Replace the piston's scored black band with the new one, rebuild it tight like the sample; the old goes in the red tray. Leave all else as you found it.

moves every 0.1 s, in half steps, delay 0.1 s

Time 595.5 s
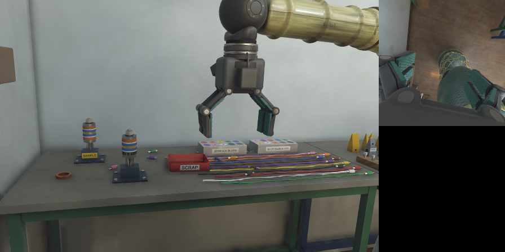C511 R523530391500600500598500520112e637482430

hold
B502500503
B508500511
B515500523
R496502503 B522501534
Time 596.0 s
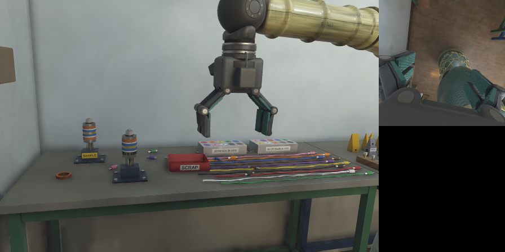C511 R521530391500600500597500524112e633482434

B529501544
B535502551
B541502560
B545503566
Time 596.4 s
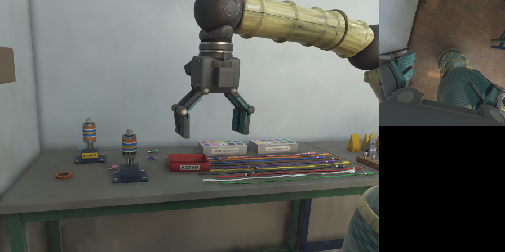C511 R508530390500600500592500539112e612482450

R498500499 B548503572
B551503574
B552504576
B552504577
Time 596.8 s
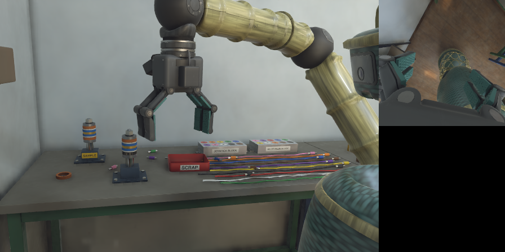C511 R490530384500600500581500559112e577482467

B551504573
B548503570
B544503564
B540503559
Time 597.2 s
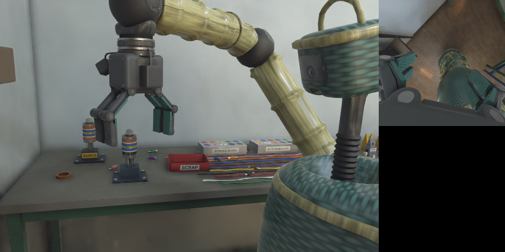C511 R475530377500600500568500573112e549482475

B535502551
R500500500 B529502541
B522501532
B515501520
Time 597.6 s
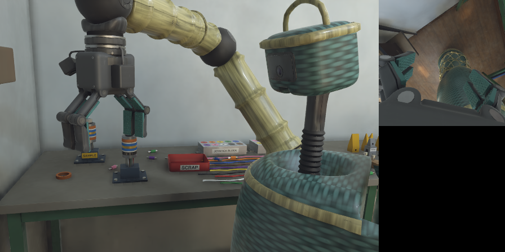C511 R465530369500600500556500583112e521482477

B507501510
R502500501
hold
hold
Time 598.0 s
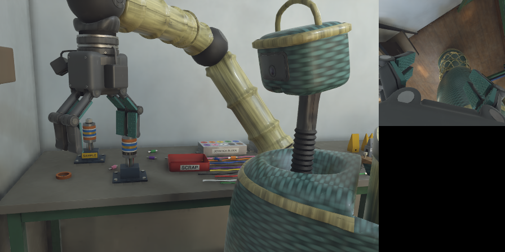C511 R464530369500600500554500584112e515482478

hold
hold
B500500500
R500496500
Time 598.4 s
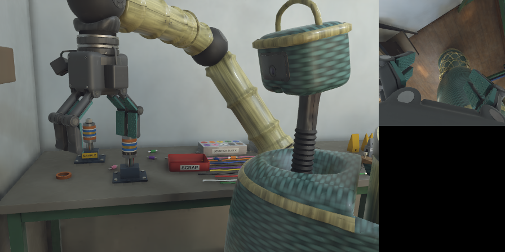C511 R464530368500600500554500584112e515482477

R500488500e500488500
R500476500e500474500
R501466498e500464500
R500460500e500460500
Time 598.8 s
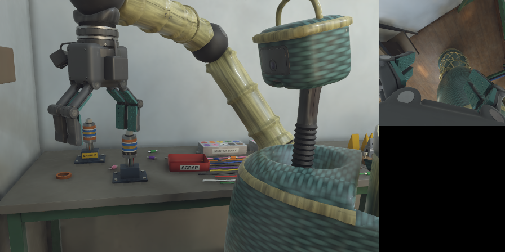C511 R464526369500600500554500584112e515479477

R500450500e501458498
R500452500e501458498
R501456498e501458498
R500458500e500460500
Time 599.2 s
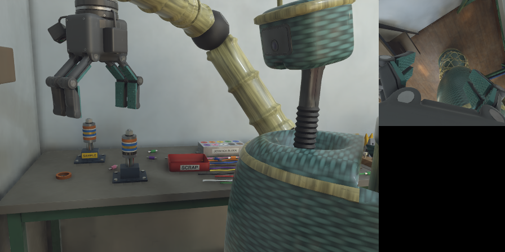C511 R464516369500600500554500584112e515470477

R500462500e500462500
R500462500e500462500
R501462498e500462500
R501464498e500462500
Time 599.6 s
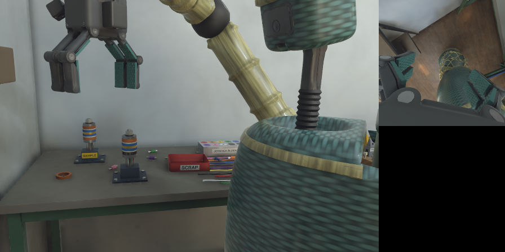C511 R463507369500600500554500584112e515462477

R500462500e500462500
R500462500e499462502
R500462500e499460502
R500458500e500458500
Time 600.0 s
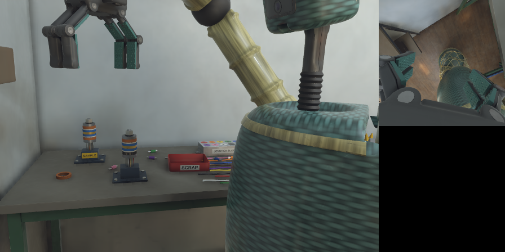C511 R464498368500600500554500584112e515453477

R500458500e500458500
R500460500e500460500
R500462500e500462500
R500462500e500462500
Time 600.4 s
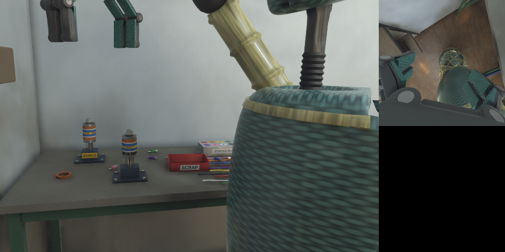C511 R464489369500600500554500584112e515444477

R501462498e500460500
R501466498e499460502
R500474500e497464501
R499484502e499478502
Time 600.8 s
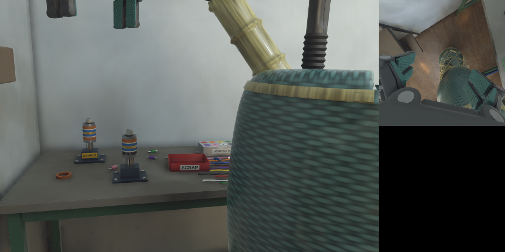C511 R464481368500600500554500584112e515433477

hold
hold
hold
hold
R499506515500514500500
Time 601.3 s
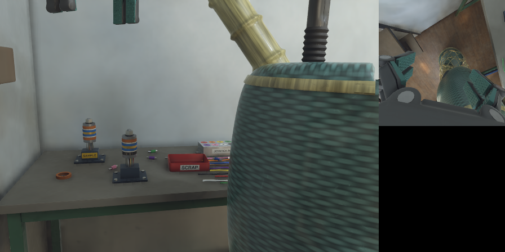C511 R464480369500600500554500584112e515432478

R495514534500532500500
R492522560500552500500
R489528578500568500500
R489532590500580500500
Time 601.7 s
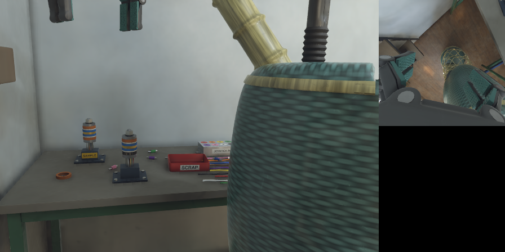C511 R462484378500600500577500564112e523430485

R487536595500586500500e545498563
R486538597500586500500e545500559
R485538599500586500500e542502557
R487536598502588501500e537506557
